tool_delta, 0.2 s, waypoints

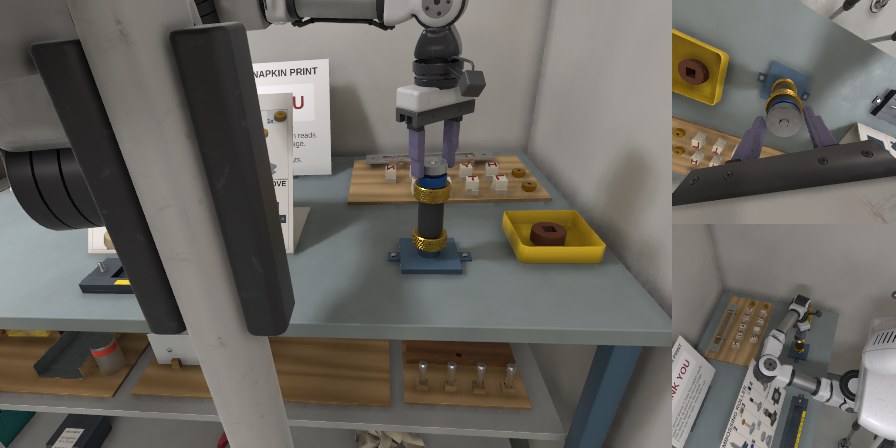R 135 231 590, 0 100 0, -86 0 -51, 53. Base. Camera 407, -4 48 87, 100 7 0

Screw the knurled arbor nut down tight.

R500500499500500482460 B500500500
